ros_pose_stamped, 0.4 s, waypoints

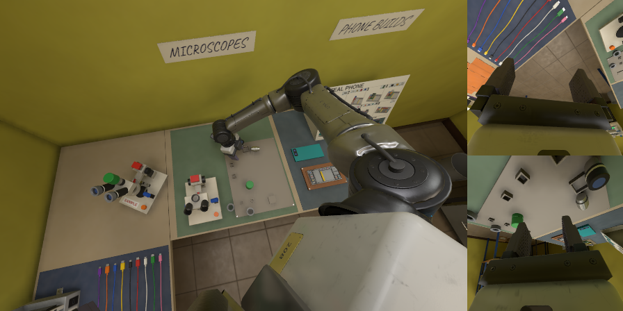R 384 -292 889, -38 -13 -92, 33 -94 0, 54. L 325 375 1143, 0 0 -100, 0 -100 0, 94. Base. Head -50 69. Camera 196 -43 1646, 23 -28 -93, -77 -64 0
right_pose: {position: {x: 0.3843, y: -0.2915, z: 0.8887}, orientation: {x: 0.965, y: 0.165, z: -0.200, w: 0.032}}
right_gripper: {position: 0.0537}
left_pose: {position: {x: 0.3248, y: 0.3751, z: 1.1427}, orientation: {x: 1.000, y: 0.000, z: 0.000, w: 0.000}}
left_gripper: {position: 0.0940}
base: {forward: 0.0000, left: 0.0000, turn_left: 0.000}
head: {pan: -0.873, tilt: 1.200}

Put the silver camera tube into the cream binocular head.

right_pose: {position: {x: 0.3553, y: -0.3977, z: 0.8233}, orientation: {x: 0.908, y: 0.348, z: -0.218, w: 0.084}}
left_pose: {position: {x: 0.3248, y: 0.3750, z: 1.1424}, orientation: {x: 1.000, y: 0.000, z: 0.000, w: 0.000}}
head: {pan: -0.871, tilt: 1.199}
